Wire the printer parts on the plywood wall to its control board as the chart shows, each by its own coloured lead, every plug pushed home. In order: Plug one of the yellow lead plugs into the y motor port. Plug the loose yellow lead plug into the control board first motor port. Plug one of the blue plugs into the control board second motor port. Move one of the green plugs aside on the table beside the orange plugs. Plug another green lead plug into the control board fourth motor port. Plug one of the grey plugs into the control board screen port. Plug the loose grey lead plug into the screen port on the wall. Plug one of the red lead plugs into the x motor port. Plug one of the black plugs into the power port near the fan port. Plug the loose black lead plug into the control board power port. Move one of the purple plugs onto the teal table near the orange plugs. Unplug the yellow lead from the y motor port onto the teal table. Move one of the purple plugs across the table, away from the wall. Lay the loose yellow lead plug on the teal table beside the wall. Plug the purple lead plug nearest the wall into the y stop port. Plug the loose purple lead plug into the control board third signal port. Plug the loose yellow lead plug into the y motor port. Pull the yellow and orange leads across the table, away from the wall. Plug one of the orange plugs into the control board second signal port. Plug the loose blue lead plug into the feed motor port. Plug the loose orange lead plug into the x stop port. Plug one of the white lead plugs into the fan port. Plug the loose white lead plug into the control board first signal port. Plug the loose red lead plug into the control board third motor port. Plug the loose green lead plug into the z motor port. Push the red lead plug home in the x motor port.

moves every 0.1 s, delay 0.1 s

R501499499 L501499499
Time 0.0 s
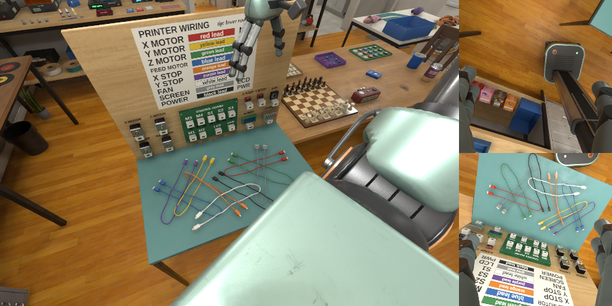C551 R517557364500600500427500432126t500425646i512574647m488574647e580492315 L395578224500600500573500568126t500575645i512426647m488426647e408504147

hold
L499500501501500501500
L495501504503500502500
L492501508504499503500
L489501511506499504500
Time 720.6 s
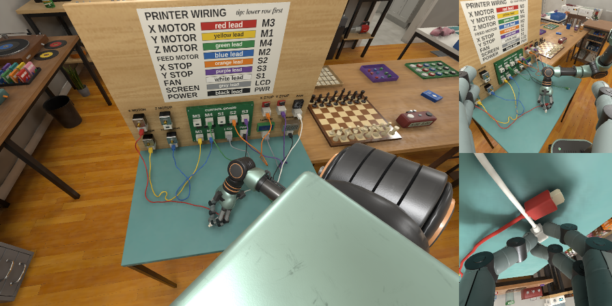C551 R485680318458582462549485414000t500494643i512516646m488501641e567625285 L412547279570529565568500427126t500575645i512426647m488426647e404487182

Rt500489500i500506500
Rt500486499i500509500
Rt500487498i500511500
Rt500492500i500506500
Rt500500502i500499500
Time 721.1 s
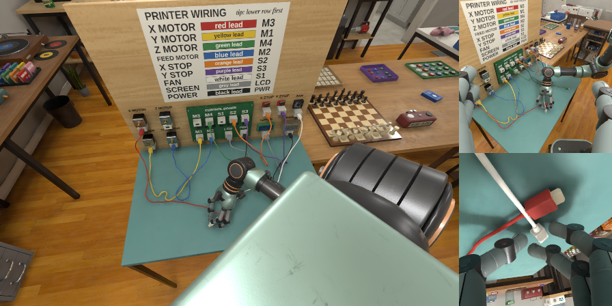C551 R485680318458582462549485414013t500481642i512524646m488498640e567625285 L412547279570529565568500427126t500575645i512426647m488426647e404487182

Rt500502503i500495500
Rt500503503
hold
hold
hold
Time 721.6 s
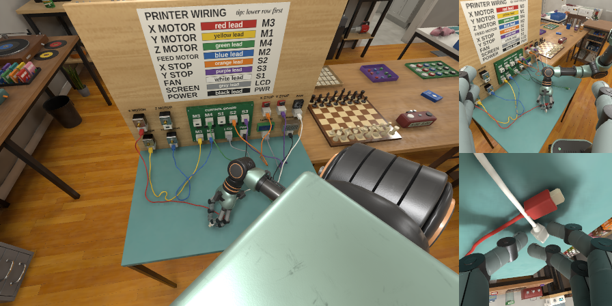C551 R485680318458582462549485414009t500483645i512520646m488498639e567625285 L412547279570529565568500427126t500575645i512426647m488426647e404487182

hold
R501500500
R501501500
R501501500
Ri500499501
Rt500499500
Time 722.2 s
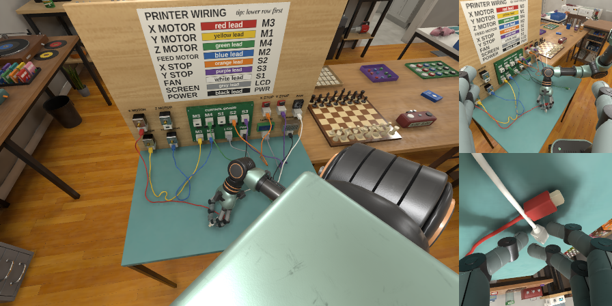C551 R485680318458582461549485414009t500483645i512520646m488498639e567625285 L412547279570529565568500427126t500575645i512426647m488426647e404487182

Ri500498501
Ri500498501
Rt500504500i500496500m500509507
Rt500505500i500494500m500508507
Rt500505500m500506506
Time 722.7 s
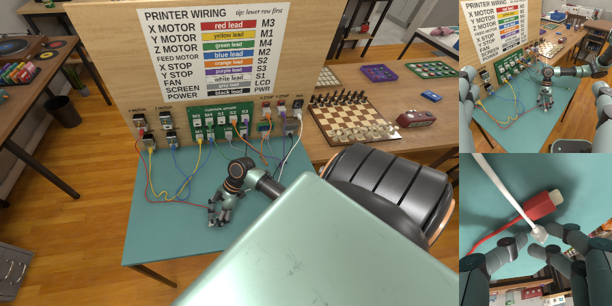C551 R485680318458582461549485414009t500483645i512519647m488499641e567625286 L412547279570529565568500427126t500575645i512426647m488426647e404487182

Rt500505500i500494499m500501502
Rt500505500i500498499
Rt500505500
Rt500503500m500501501
Rt500510495i500488496m500494497
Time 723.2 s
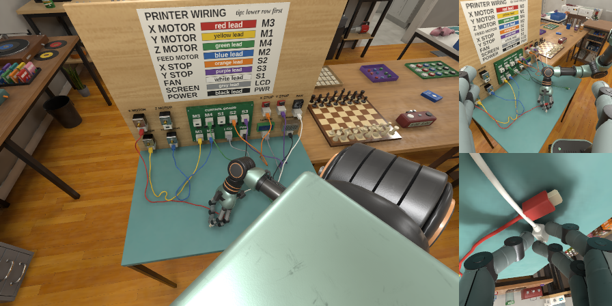C551 R485680318458582461549485414004t500490646i512519647m488503646e567625286 L412547279570529565568500427126t500575645i512426647m488426647e404487182

Rt500520488i500479492m500485492
Rt500527482i500472488m500479488
Rt500523485m500481489
Ri500474488m500499496
hold
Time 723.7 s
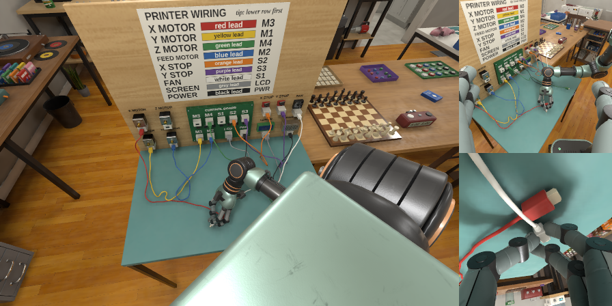C551 R485680318458582461549485414000t500496642i512516646m488499644e567625286 L412547279570529565568500427126t500575645i512426647m488426647e404487182

hold
Ri500473488m500495496
Rt500518488
Ri500472487
hold
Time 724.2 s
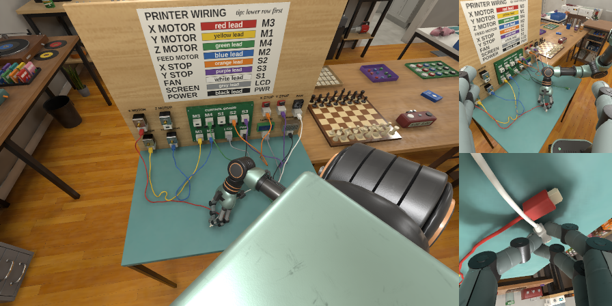C551 R485680318458582461549485414000t500498641i512517647m488503642e567625286 L412547279570529565568500427126t500575645i512426647m488426647e404487182

hold
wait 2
Rt500483503i500508500m500516504
Rt500482503i500513500
Rt500482502i500512499m500517504
Rt500483502i500513500m500519504
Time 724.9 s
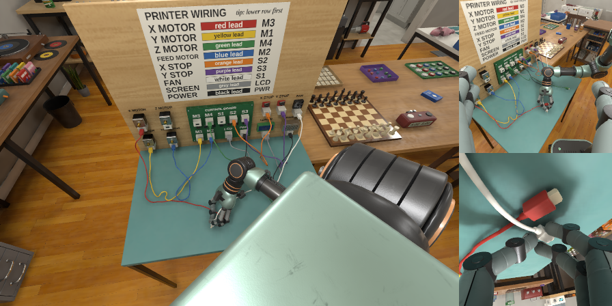C551 R485680318458582461549485414009t500489643i512521646m488510644e567625285 L412547279570529565568500427126t500575645i512426647m488426647e404487182

Rt500496501i500505500m500520503
Rt500502501i500495501m500520503
Rt500509500i500488501m500519501
Rt500505500m500495499
Rt500504500m500488498
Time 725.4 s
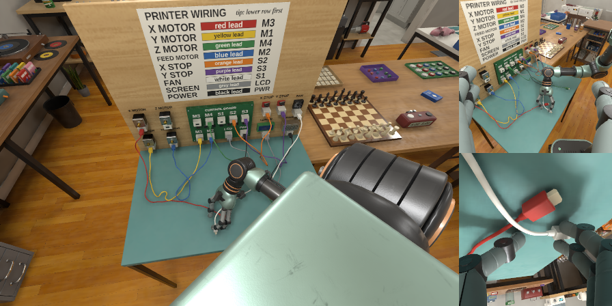C551 R485680318458582462549485414033t500481644i512534648m488530648e567625285 L412547279570529565568500427126t500575645i512426647m488426647e404487182

Rt500499500i500491499m500486498
Ri499498500m500493499
Ri499503501m500498500
Ri499503501m500501501
Ri499502501m500502501
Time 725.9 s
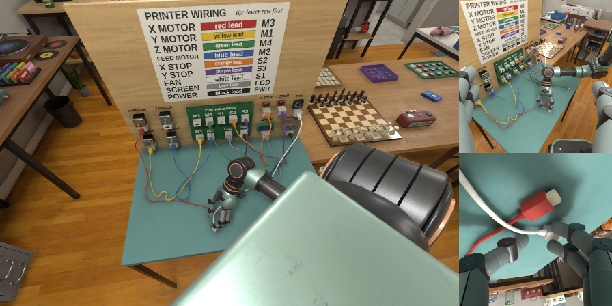C551 R485680318458582461549485414023t500483644i512526648m488521646e567625286 L412547279570529565568500427126t500575645i512426647m488426647e404487182

hold
R503500499
R505500500
R507499500
R507499500i500499500
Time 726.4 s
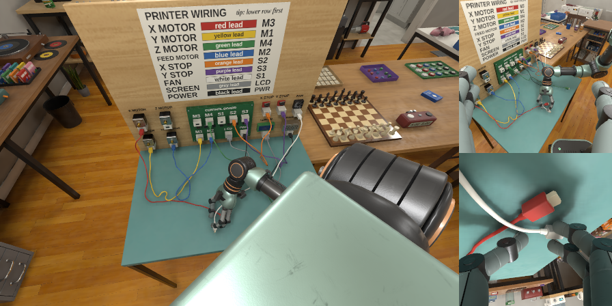C551 R486680318458582461549485414024t500483644i512528649m488521647e568625286 L412547279570529565568500427126t500575645i512426647m488426647e404487182

R507500500i500497500
R507500500i500495500
R506500500i500494500
R506500501i500494500
R506501501
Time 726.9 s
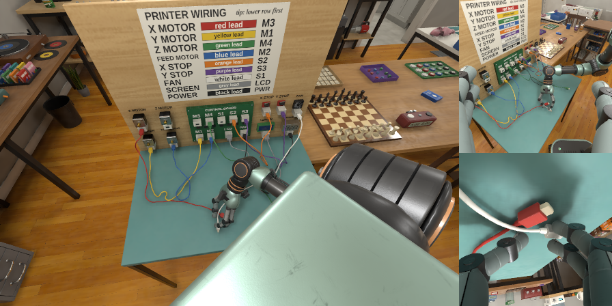C551 R489680318457582461549485414023t500483644i512526649m488521647e572623287 L412547279570529565568500427126t500575645i512426647m488426647e404487182

R505502500
hold
hold
Ri500497500
hold
hold
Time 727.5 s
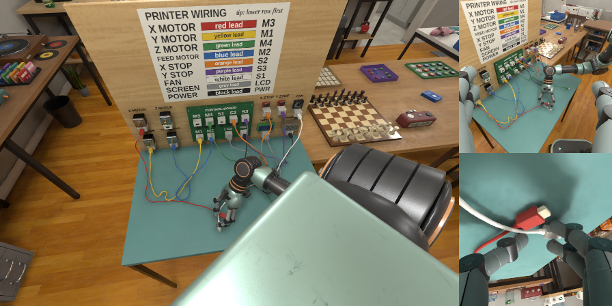C551 R490680319457582461549485414022t500483644i512524650m488520646e573623288 L412547279570529565568500427126t500575645i512426647m488426647e404487182

R501500500500500500500i500498500
hold
hold
hold
hold
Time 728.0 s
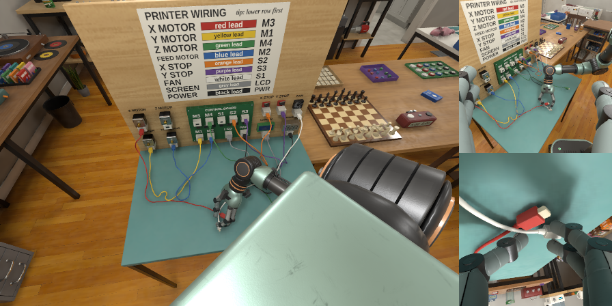C551 R490680319457582461549485414022t500483644i512524650m488521647e573623287 L412547279570529565568500427126t500575645i512426647m488426647e404487182

hold
R501501500
R502503500501500500500
hold
hold
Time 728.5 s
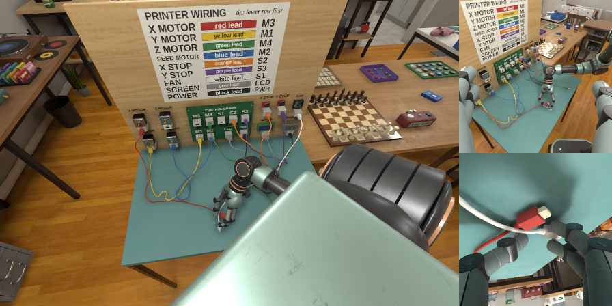C551 R490680319457582461549485414022t500483644i512525650m488521647e573623288 L412547279570529565568500427126t500575645i512426647m488426647e404487182

hold
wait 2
R501500500500500500500i499497499
Ri499497499
Ri499498500
Ri499498500m500501501
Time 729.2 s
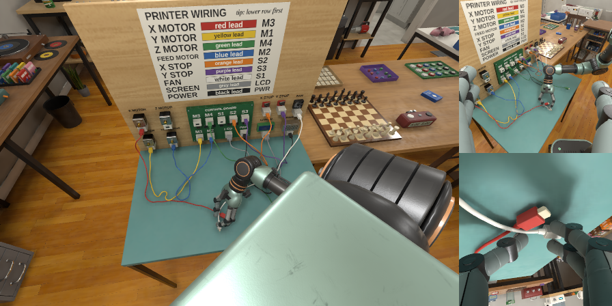C551 R490680319457582461549484414022t500483644i512524650m488521647e573623288 L412547279570529565568500427126t500575645i512426647m488426647e404487182

Ri499497500m500501500
Ri499497500
Ri499498500
Ri499498500
R501502500501500500500i499498500
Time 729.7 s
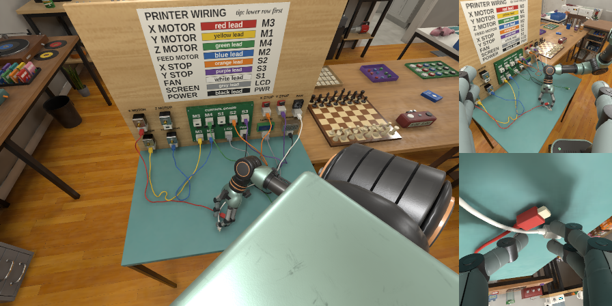C551 R490680319457582461549485414022t500483644i512524650m488521646e573623288 L412547279570529565568500427126t500575645i512426647m488426647e404487182

R502502500i499498500
Ri499497499
Ri499497499
R501500500500500500500i499498500
Ri499498500
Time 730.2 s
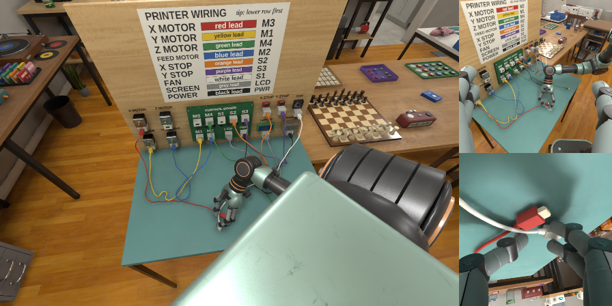C551 R490680319457582461549485414022t500483644i512524650m488521646e573622288 L412547279570529565568500427126t500575645i512426647m488426647e404487182

Ri499498500
Ri498498500
Ri498497500
Ri498497500
Ri498498500
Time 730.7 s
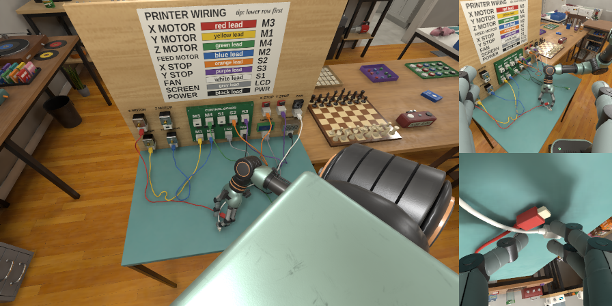C551 R490680319457582461549485414022t500483644i512524650m488521646e573622288 L412547279570529565568500427126t500575645i512426647m488426647e404487182

R501502500i498498499
R501503500i498498499
Ri498497500
R502502499501499500500i498497500
Ri498497500
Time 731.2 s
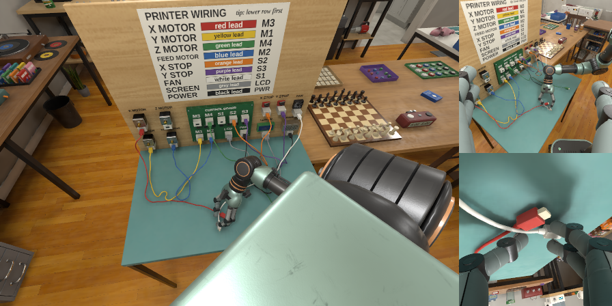C551 R490680319457582461549485414022t500483644i512524650m488521646e573623288 L412547279570529565568500427126t500575645i512426647m488426647e404487182

Ri498498500m500501501
Ri498498500
R502501499i498498500
R502499498i497498500
R501498497i497498500m500502501
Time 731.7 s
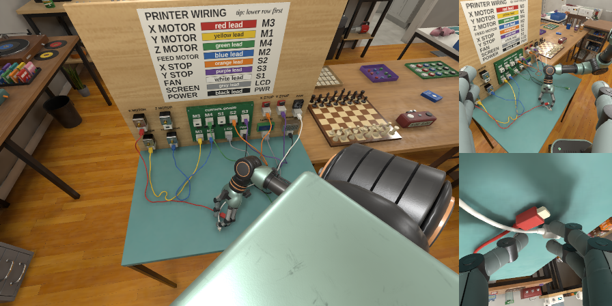C551 R490680318458582461549485414021t500483644i512523650m488520646e573622287 L412547279570529565568500427126t500575645i512426647m488426647e404487182

R499497496i497498500
R496496496i497497500
R494496497t500499501i500496500m500502500
R493496499t500498501
R493496500
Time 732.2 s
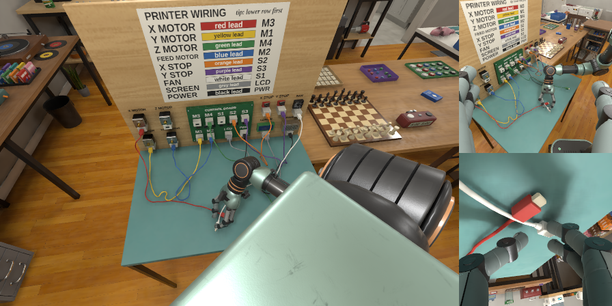C551 R488679317458582461550485414021t500483645i512520650m488522647e572623286 L412547279570529565568500427126t500575645i512426647m488426647e404487182

R493497500
R492498499
R492498499
R492498500
R494499500
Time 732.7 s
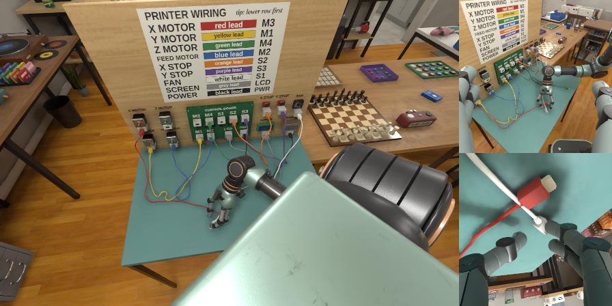C551 R484677317458582461550485414022t500481645i512519650m488523647e567625285 L412547279570529565568500427126t500575645i512426647m488426647e404487182

hold
hold
hold
hold
hold
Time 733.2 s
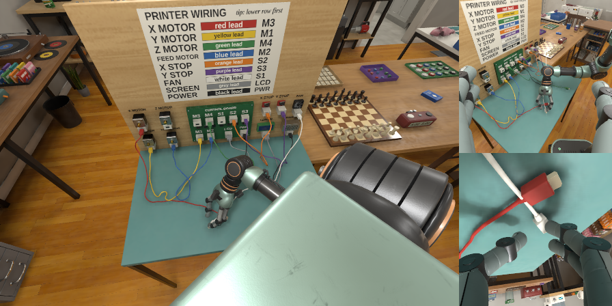C551 R483677317458582461550485414022t500481645i512519650m488523647e565626285 L412547279570529565568500427126t500575645i512426647m488426647e404487182

hold
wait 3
R499499501
R498498502
hold
R499498500
